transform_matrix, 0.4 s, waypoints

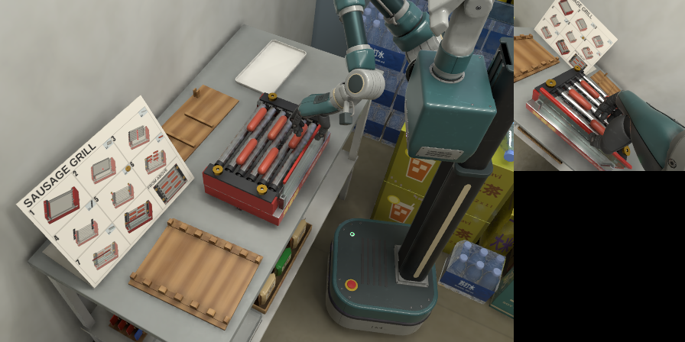R 357 58 214, 5 2 -100, 98 -19 4, 34, tips 15 23 124, 21 71 126, 4 71 125, -13 72 122, -28 74 110. Base. Camera 382 955 1196, 8 -61 -79, -99 -13 1
matrix: 0.189 0.981 0.046 0.357 0.982 -0.190 0.019 0.058 0.027 0.041 -0.999 0.214; gripper: 0.034; thumb: 0.015 0.023 0.124; index: 0.021 0.071 0.126; middle: 0.004 0.071 0.125; ring: -0.013 0.072 0.122; little: -0.028 0.074 0.110
base: 0.000 0.000 0.000

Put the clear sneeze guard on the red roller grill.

matrix: 0.189 0.981 0.045 0.356 0.982 -0.190 0.018 0.057 0.026 0.041 -0.999 0.272; gripper: 0.085; thumb: 0.015 -0.005 0.124; index: 0.021 0.098 0.126; middle: 0.004 0.100 0.125; ring: -0.013 0.099 0.122; little: -0.027 0.098 0.106
